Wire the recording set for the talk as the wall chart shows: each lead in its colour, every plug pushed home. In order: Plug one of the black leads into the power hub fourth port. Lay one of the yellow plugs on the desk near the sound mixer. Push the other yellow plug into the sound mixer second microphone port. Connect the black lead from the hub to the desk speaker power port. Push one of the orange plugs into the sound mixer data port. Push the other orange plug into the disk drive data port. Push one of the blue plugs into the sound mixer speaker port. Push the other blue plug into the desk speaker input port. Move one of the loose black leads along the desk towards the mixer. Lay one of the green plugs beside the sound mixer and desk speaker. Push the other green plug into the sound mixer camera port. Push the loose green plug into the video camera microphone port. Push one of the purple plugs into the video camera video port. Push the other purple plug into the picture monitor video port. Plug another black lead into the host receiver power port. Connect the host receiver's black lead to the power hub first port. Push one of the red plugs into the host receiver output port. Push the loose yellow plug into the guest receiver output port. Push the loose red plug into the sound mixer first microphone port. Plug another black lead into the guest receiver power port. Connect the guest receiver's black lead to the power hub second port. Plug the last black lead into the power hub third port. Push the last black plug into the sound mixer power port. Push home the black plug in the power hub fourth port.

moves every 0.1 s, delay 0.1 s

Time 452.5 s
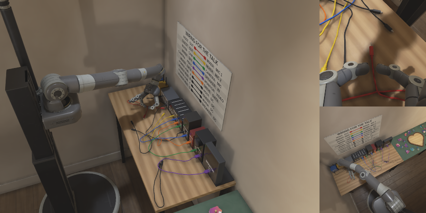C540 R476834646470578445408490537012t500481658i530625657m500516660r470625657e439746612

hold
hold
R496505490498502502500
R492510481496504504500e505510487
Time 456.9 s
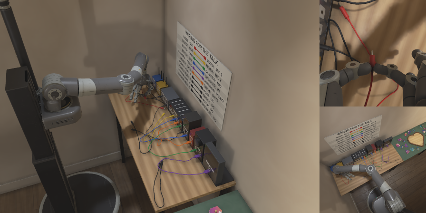C540 R470827675505597476420489440004t500485659i530594677m500512661r470594676e449745595

R499500529498471497500e486504523
R499500529498471495500e487503521
R499500529498471493500e488502519
R499502528497471491500e489502514
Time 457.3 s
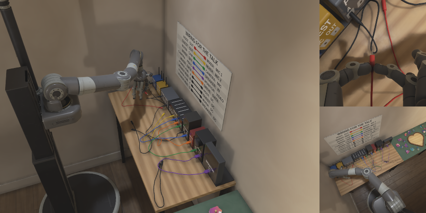C540 R470827689520595478454489412004t500485659i530594677m500512661r470594676e442747606

R500503528498470489500e492504510
R501504528499470487500
R501505526500471485500
R502506524501473484500
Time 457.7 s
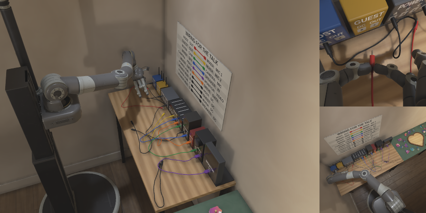C540 R471828703547588491501490401004t500485659i530594677m500512661r470594676e438748612

R504507522503476485500
R506509519504480486500e504508490
R508511515504488488500e499510496
R509512512503495491500
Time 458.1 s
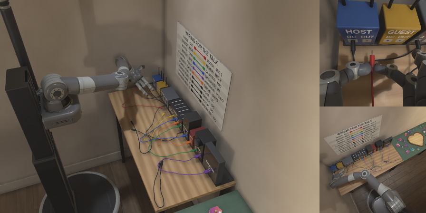C540 R473831712562578509527490404004t500485659i530594677m500512661r470594676e438750610

R506507507
R503503501502500498500
Rm500476484
Rt500513490i500498501m500481488r500497502
